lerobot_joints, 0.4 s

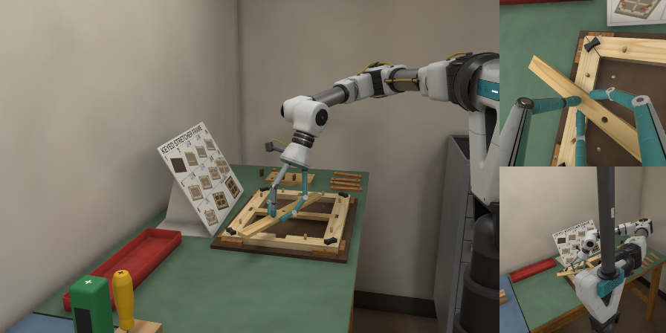R joints 81 70 -94 115 -101 54 -14, 502 -200 88, 33 29 -90, -42 -80 -42, 20, tips 0 -9 196, 20 7 199, -18 6 199. Torso joints 418. Base. Camera 426 961 556, 12 -96 -27, -99 -12 -2
{"j1.pos": 81.5, "j2.pos": 69.9, "j3.pos": -93.6, "j4.pos": 114.8, "j5.pos": -100.9, "j6.pos": 54.3, "j7.pos": -13.5, "grip.pos": 12, "thumb_x.pos": 0.0, "thumb_y.pos": -9.4, "thumb_z.pos": 196.3, "index_x.pos": 19.6, "index_y.pos": 7.1, "index_z.pos": 199.0, "middle_x.pos": -18.3, "middle_y.pos": 6.0, "middle_z.pos": 198.9, "t1.pos": 418.2, "forward.pos": 0.0, "left.pos": 0.0, "turn_left.pos": 0.0}

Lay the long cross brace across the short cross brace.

{"j1.pos": 76.1, "j2.pos": 83.9, "j3.pos": -92.7, "j4.pos": 107.4, "j5.pos": -78.6, "j6.pos": 51.5, "j7.pos": -64.2, "grip.pos": 3, "thumb_x.pos": 0.0, "thumb_y.pos": -8.5, "thumb_z.pos": 196.1, "index_x.pos": 4.6, "index_y.pos": 2.6, "index_z.pos": 194.4, "middle_x.pos": -3.0, "middle_y.pos": 2.0, "middle_z.pos": 194.5, "t1.pos": 418.2, "forward.pos": -0.1, "left.pos": 0.0, "turn_left.pos": 0.0}
